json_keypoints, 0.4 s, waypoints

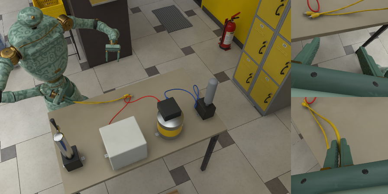R 499 -135 121, 71 46 -53, 54 -84 0, 6. L 471 318 171, 48 -66 -57, -81 -58 0, 78. Base. Camera 1640 -612 1564, -41 46 -79, 77 64 -3
{"right": {"points": [413.6, -189.3, 185.0, 492.0, -123.5, 120.9, 506.2, -145.6, 121.0]}, "left": {"points": [413.4, 398.1, 239.9, 431.3, 289.9, 171.0, 510.7, 347.0, 171.4]}, "base": [0.0, 0.0, 0.000]}

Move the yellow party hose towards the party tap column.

{"right": {"points": [442.9, -297.1, 148.4, 488.9, -203.5, 88.2, 506.0, -214.0, 88.3]}, "left": {"points": [413.4, 397.8, 240.0, 431.4, 289.7, 171.0, 510.8, 346.7, 171.5]}}
